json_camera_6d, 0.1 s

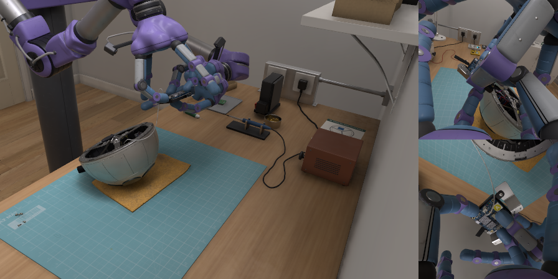R -77 -101 798, 28 91 31, 68 -42 60, 49, tips 0 -33 164, 134 0 167, 0 35 167, -132 0 168. L -84 -104 824, -59 41 -69, -38 -90 -22, 4, tips 0 11 178, 116 0 177, 0 -12 179, -116 0 177. Camera 1336, 8 -86 -50
{"right": {"position": [-0.077, -0.101, 0.798], "rotation": [-0.673, -0.043, 0.738, 0.684, -0.418, 0.598], "gripper": 0.049, "thumb": [0.000, -0.033, 0.164], "index": [0.134, 0.000, 0.167], "middle": [0.000, 0.035, 0.167], "ring": [-0.132, 0.000, 0.168]}, "left": {"position": [-0.084, -0.104, 0.824], "rotation": [0.713, -0.130, -0.689, -0.375, -0.901, -0.219], "gripper": 0.004, "thumb": [0.000, 0.011, 0.178], "index": [0.116, 0.000, 0.177], "middle": [0.000, -0.012, 0.179], "ring": [-0.116, 0.000, 0.177]}}

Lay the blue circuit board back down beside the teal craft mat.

{"right": {"position": [-0.077, -0.102, 0.797], "rotation": [-0.673, -0.044, 0.738, 0.684, -0.417, 0.598], "gripper": 0.034, "thumb": [0.000, -0.029, 0.161], "index": [0.136, 0.000, 0.166], "middle": [0.000, 0.026, 0.162], "ring": [-0.128, 0.000, 0.171]}, "left": {"position": [-0.084, -0.104, 0.824], "rotation": [0.714, -0.130, -0.688, -0.376, -0.900, -0.219], "gripper": 0.000, "thumb": [-0.001, -0.005, 0.167], "index": [0.116, 0.000, 0.177], "middle": [0.002, 0.014, 0.160], "ring": [-0.115, 0.000, 0.177]}}
